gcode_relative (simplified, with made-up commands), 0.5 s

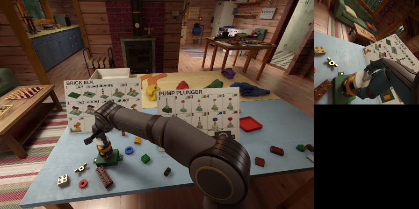R 433 344 917, 0 0 -100, 77 64 0, 45, tips 13 11 104, 20 69 105, 5 68 105. Base. Head -5 34. Camera 28 152 1356, 83 -7 -56, -9 -100 0

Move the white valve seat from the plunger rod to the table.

G91 G1 X0.1 Y0.5 Z41.3 A0.0 B0.0 C0.0 S29.0
M100 (index) 0.0 -2.2 -0.5
M100 (middle) 0.0 -1.2 -0.1
